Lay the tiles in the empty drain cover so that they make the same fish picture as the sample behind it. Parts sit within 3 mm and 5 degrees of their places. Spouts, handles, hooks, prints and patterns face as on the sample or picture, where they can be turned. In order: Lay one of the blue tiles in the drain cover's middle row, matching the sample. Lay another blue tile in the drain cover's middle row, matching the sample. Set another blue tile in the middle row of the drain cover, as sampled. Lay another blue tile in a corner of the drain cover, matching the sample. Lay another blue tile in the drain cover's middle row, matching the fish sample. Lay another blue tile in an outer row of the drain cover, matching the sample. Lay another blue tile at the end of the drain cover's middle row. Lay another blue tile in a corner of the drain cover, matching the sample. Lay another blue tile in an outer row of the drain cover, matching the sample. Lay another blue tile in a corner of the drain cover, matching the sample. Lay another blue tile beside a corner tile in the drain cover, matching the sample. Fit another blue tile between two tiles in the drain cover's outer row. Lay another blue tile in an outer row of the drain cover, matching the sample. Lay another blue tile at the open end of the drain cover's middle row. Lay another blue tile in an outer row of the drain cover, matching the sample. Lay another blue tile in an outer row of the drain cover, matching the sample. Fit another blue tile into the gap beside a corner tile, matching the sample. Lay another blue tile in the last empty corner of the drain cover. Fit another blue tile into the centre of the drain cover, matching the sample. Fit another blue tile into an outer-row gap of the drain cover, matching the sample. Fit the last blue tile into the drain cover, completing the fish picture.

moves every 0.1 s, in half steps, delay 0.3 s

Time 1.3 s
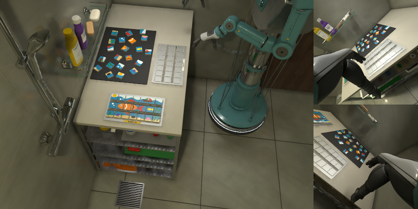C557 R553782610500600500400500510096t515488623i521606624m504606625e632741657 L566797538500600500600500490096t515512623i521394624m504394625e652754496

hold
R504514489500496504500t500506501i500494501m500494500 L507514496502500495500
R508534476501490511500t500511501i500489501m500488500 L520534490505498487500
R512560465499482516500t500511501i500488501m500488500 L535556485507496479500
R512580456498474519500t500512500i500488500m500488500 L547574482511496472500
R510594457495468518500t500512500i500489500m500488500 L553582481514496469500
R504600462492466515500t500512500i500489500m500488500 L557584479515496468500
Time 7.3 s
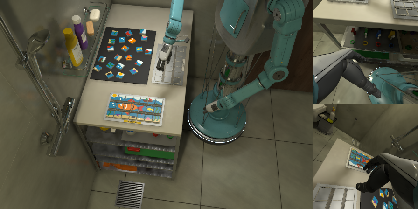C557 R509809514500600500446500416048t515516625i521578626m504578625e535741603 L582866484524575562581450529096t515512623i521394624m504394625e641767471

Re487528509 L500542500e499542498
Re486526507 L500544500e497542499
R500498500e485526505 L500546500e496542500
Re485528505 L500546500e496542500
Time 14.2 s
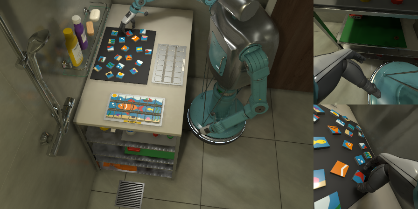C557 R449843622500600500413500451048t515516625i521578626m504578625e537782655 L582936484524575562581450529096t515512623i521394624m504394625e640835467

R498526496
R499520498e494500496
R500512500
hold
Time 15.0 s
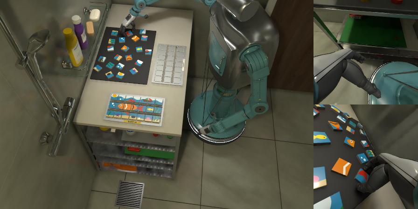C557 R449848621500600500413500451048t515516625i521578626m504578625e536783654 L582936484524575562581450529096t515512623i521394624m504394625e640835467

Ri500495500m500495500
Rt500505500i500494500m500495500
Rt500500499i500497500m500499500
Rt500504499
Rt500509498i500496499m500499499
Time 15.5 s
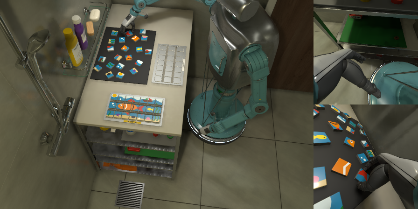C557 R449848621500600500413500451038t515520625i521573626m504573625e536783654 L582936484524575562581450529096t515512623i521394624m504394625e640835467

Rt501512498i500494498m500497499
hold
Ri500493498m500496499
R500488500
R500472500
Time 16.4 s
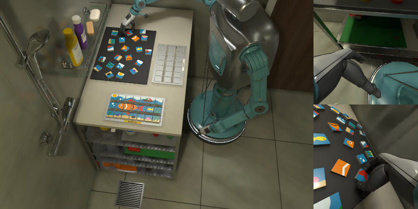C557 R449845621500600500413500451036t515521624i521572625m504572625e536782655 L582936484524575562581450529096t515512623i521394624m504394625e640835467

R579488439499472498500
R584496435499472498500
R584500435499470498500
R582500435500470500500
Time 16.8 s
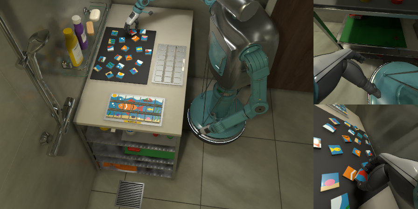C557 R458838614500600500421500439036t515521624i521572625m504572625e540778659 L582936484524575562581450529096t515512623i521394624m504394625e640835467

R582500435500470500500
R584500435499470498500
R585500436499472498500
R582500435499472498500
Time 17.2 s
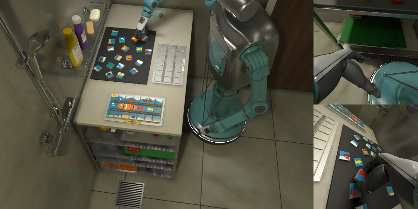C557 R476838600500600501436500423036t515521624i521572625m504572625e545774663 L582936484524575562581450529096t515512623i521394624m504394625e640835467

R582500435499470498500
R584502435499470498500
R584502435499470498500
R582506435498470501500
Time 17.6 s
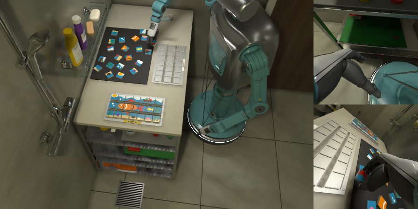C557 R493838587500600501453500412036t515521624i521572625m504572625e546774663 L582936484524575562581450529096t515512623i521394624m504394625e640835467

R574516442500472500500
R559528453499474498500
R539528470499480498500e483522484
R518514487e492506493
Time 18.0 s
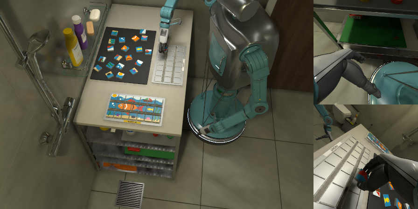C557 R511838573500600500474500404036t515521624i521572625m504572625e544778661 L582936484524575562581450529096t515512623i521394624m504394625e640835467

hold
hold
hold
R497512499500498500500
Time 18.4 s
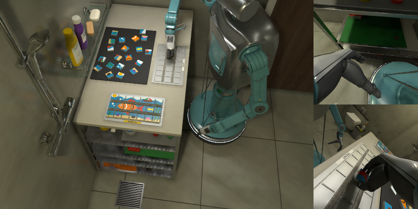C557 R520843566500600500487500401036t515522624i521572625m504572625e541783658 L582936484524575562581450529096t515512623i521394624m504394625e640835467

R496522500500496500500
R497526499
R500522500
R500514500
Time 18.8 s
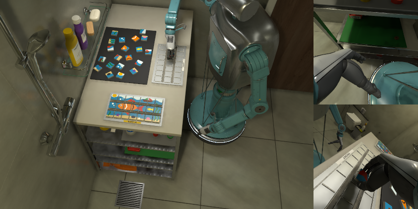C557 R520844566500600500488500401036t515522624i521572625m504572625e541783658 L582936484524575562581450529096t515512623i521394624m504394625e640835467

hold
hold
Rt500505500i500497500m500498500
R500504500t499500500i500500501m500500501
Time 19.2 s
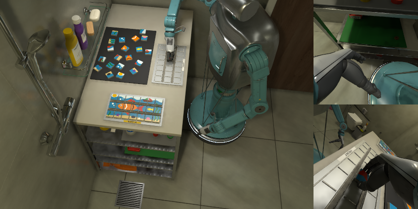C557 R519848566500600500489500401036t515521624i521572625m504572625e541785657 L582936484524575562581450529096t515512623i521394624m504394625e640835467

Rt500499500i500501500m500501500
R500498500t500499500i500502500m500502500
R501480502t500498500i500503500m500503500
R497460504i500502500m500502500
R478452515500508500500
R457458530500518500500t500499500m500501500
R434472548500526500500i500501500
R418484560500528500500t500499500
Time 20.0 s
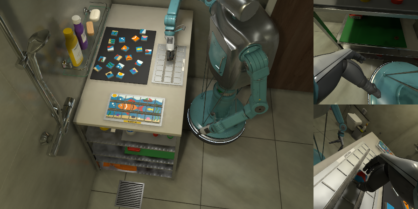C557 R519844566500600500489500401041t515519624i521575626m504575625e541784658 L582936484524575562581450529096t515512623i521394624m504394625e640835467

R410492566500528500500
R408496567500526500500
R409500569500526500500
R410500566501528502500
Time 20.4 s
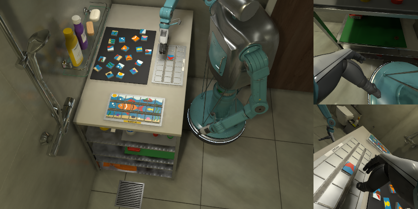C557 R507838575500600500473500404043t515518624i521576625m504576625e544777661 L582936484524575562581450529096t515512623i521394624m504394625e640835467

R410500566501528502500
R410502566501526502500
R410506566500526500500
R414510565502528499500
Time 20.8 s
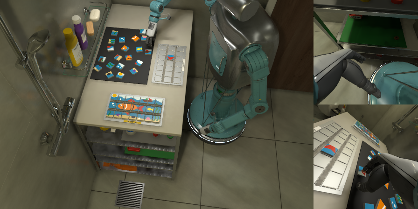C557 R487837589500600500455500411044t515517624i521576625m504576625e545775662 L582936484524575562581450529096t515512623i521394624m504394625e640835467

R426522554501526502500
R444530541501522502500
R471524523501514502500
hold
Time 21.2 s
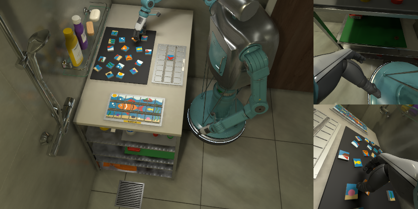C557 R469838603501600500438500422044t515517624i521576625m504576625e542778660 L582936484524575562581450529096t515512623i521394624m504394625e640835467

hold
hold
hold
R499512498t500498500i500502500m500502500
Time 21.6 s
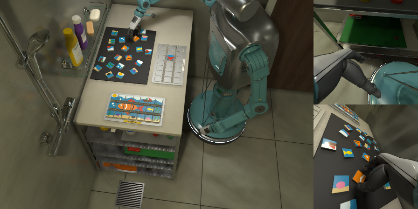C557 R461843609500600500430500429044t515517624i521576625m504576625e540780658 L582936484524575562581450529096t515512623i521394624m504394625e640835467

R496522497500502500500
R498524496m500502500
R499520498
R500514500
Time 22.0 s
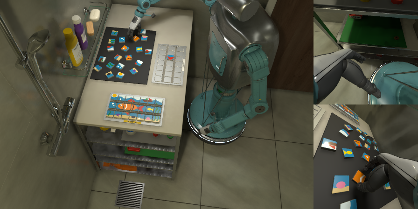C557 R461843609500600500430500429044t515517624i521576625m504576625e540781658 L582936484524575562581450529096t515512623i521394624m504394625e640835467

hold
hold
hold
Rt500506500i500495500m500495500
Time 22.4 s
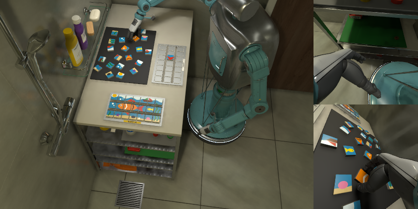C557 R461848608500600500429500429047t515516624i521578625m504578625e539783657 L582936484524575562581450529096t515512623i521394624m504394625e640835467

hold
Ri500495500m500495500
Rt500504500i500495500m500495500
Rt500499500i500499500m500495500
Rt500503499i500498499m500499499
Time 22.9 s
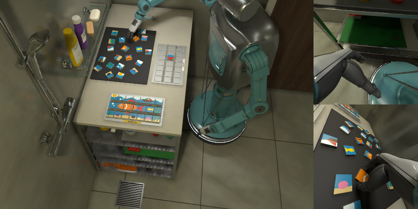C557 R461848608500600500429500429039t515520624i521574625m504574625e539783657 L582936484524575562581450529096t515512623i521394624m504394625e640835467

Rt501508498i500496499
Rt501513498i500494499m500499499
Rt500511498
R500498500i500493499m500496500
R500488500m500496499
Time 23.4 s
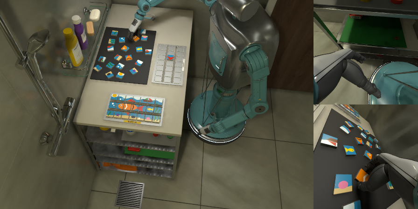C557 R461848608500600500429500429037t515521624i521572625m504573625e539783657 L582936484524575562581450529096t515512623i521394624m504394625e640835467

R500472500
R505462496500492500500
R512460488500480500500e497482504
R522468476500470500500
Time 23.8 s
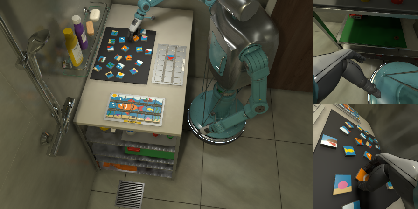C557 R461846608500600500429500429036t515522624i521572625m504573625e539782657 L582936484524575562581450529096t515512623i521394624m504394625e640835467

R528478466500464500500
R533488462499460498500
R535496458499460498500
R535500458500462500500
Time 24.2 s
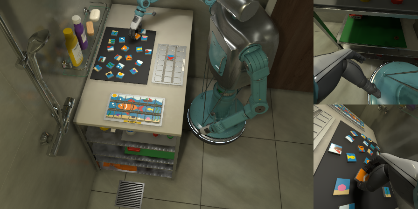C557 R464839605499600500441500419036t515522624i521572625m504573625e539779658 L582936484524575562581450529096t515512623i521394624m504394625e640835467

R536500460500462500500
R534500461500462500500
R533500459500462500500
R533500459500462500500
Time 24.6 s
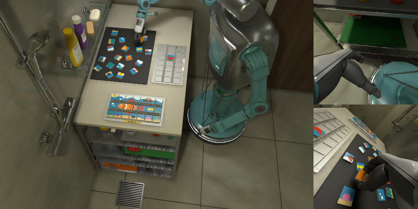C557 R471838596500600500467500406036t515522624i521572625m504573625e537781656 L582936484524575562581450529096t515512623i521394624m504394625e640835467

R535498458499460498500
R536500460499460498500
R534500461500462500500
R536500460500462500500
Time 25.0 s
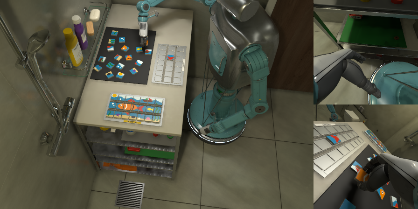C557 R479838588500600500494500400036t515522624i521572625m504573625e535783654 L582936484524575562581450529096t515512623i521394624m504394625e640835467

R536500460500462500500
R535500458500462500500e478508473
R533500459502462499500e477508471
R534500461501462497500e475510468
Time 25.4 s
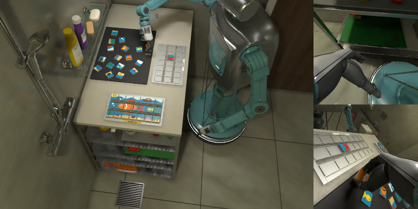C557 R486838579500600500523500403036t515522624i521572625m504573625e531786649 L582936484524575562581450529096t515512623i521394624m504394625e640835467

R534500461499462498500
R534498461500462500500
R536500460500460500500t502509498
R535500458500460500500
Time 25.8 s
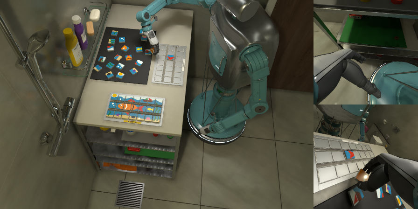C557 R494838571500600500549500413036t515522624i521572625m504573625e526788643 L582936484524575562581450529096t515512623i521394624m504394625e640835467

R535500458500462500500
R536500460500462500500
R534500461500462500500
R534500461500462500500
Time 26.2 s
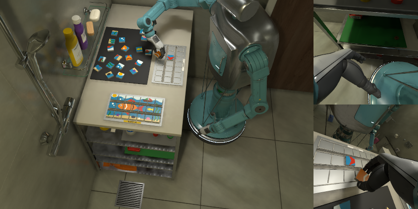C557 R501838562500600500572500430036t516521624i521572625m504572625e522791635 L582936484524575562581450529096t515512623i521394624m504394625e640835467

R536500460499462498500
R536502460499462498500t500510499
R533504459500462500500
R531514463500462500500
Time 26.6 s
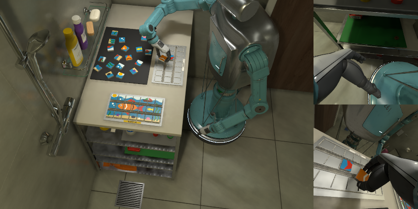C557 R509838554500600500588500453036t516521624i521572625m504572625e518793626 L582936484524575562581450529096t515512623i521394624m504394625e640835467

R526528472500466500500e492508453
R518530482500474500500
hold
hold
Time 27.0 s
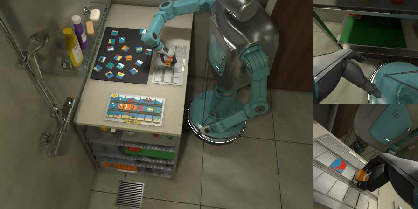C557 R515840546500600500598500479036t516521624i521572625m504572625e515796614 L582936484524575562581450529096t515512623i521394624m504394625e640835467

R500500500
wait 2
R499510498500498500500
R499520498
R501524497
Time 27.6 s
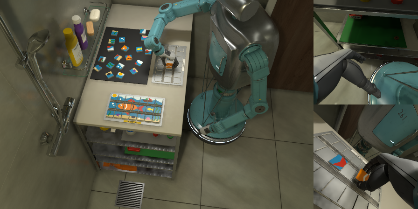C557 R517843544500600500599500487036t516521624i521572625m504572625e514797610 L582936484524575562581450529096t515512623i521394624m504394625e640835467

R500522500
R500514500
hold
hold
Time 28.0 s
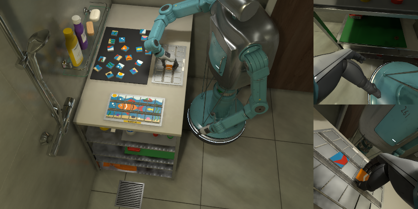C557 R517847544500600500599500488036t516521624i521572625m504572625e515798609 L582936484524575562581450529096t515512623i521394624m504394625e640835467

R500502500t500507499i500495499m501498500
Rt500502500i500498500m500499500
Rt500499500i500501500m500501500
R500498500t500499500i500502500
R500480500t500498500i500502500m500502500
R496460502500502500500t500498500i500503500m500503500
R487454511500512500500t500497500
R475460521500526500500t500498500
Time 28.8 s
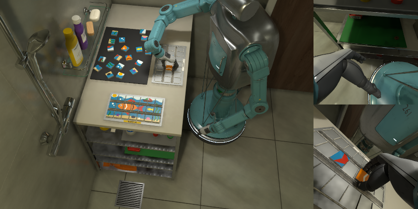C557 R517848544500600500599500488039t516520625i521573625m504573625e515799609 L582936484524575562581450529096t515512623i521394624m504394625e640835467

R459472534500536500500
R448482543500540500500
R443492548500540500500
R442498546500540500500
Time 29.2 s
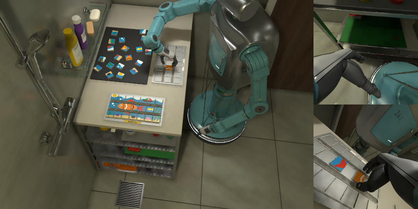C557 R514840546500600500598500479044t515517625i521576626m504576625e514795613 L582936484524575562581450529096t515512623i521394624m504394625e640835467

R444502545500540500500
R445502547500540500500e511484541
R443500548500540500500
R442498546500540500500
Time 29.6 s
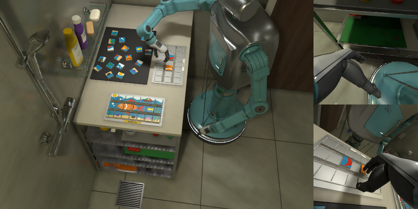C557 R503837555500600500588500452044t515517625i521576626m504576625e516793623 L582936484524575562581450529096t515512623i521394624m504394625e640835467

R442500546500540500500
R443500548501540502500
R445500547501540502500
R445502547500540500500
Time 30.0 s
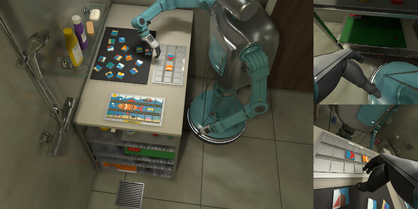C557 R491837565500600500570499428044t515517625i521576626m504576625e519790631 L582936484524575562581450529096t515512623i521394624m504394625e640835467

R442504546500540500500
R444510545500540500500
R454522538501538502500
R468532529501532502500
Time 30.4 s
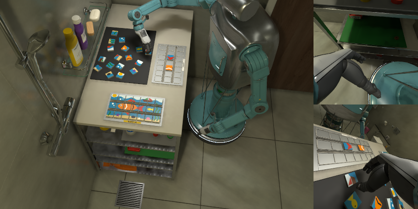C557 R479837575500600500546500411044t515517625i521576626m504576625e521789636 L582936484524575562581450529096t515512623i521394624m504394625e640835467

R481522516501520502500
hold
hold
hold
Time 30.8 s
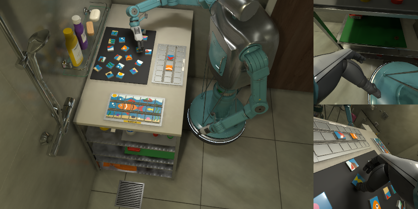C557 R469842583500600500520500402044t515517625i521576626m504576625e523789638 L582936484524575562581450529096t515512623i521394624m504394625e640835467

hold
R499512498t500498500i500502500m500502500
R500522496500498500500
R500526496
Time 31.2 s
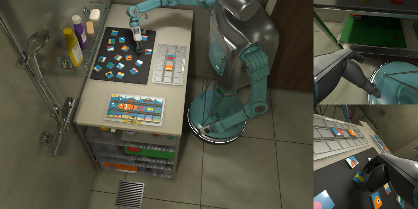C557 R468843584500600500517500401044t515517625i521576626m504576625e524789639 L582936484524575562581450529096t515512623i521394624m504394625e640835467

R500522500
R501514502
R500504500
hold
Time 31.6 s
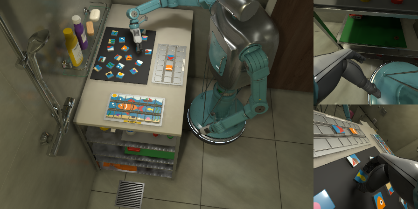C557 R468847583500600500518500402048t515516625i521578625m504578625e523791637 L582936484524575562581450529096t515512623i521394624m504394625e640835467

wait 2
Rt500506500i500495500m500495500
hold
R500502500i500495500m500495500
Rt500505500i500495500m500495500
Rt499500500i500499500m500495500
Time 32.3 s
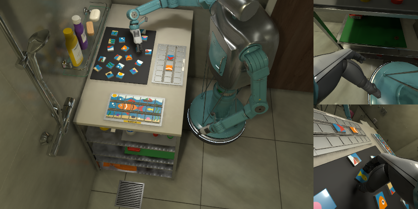C557 R468848583500600500518500402046t515516625i521577626m504577625e523792637 L582936484524575562581450529096t515512623i521394624m504394625e640835467

R500500500t500502500i500498500m500499500
Rt500507498i500496499
Rt501511498i500494499m500498499
Rt501511498i499493499
R500498500t501511498i499492499m500495499
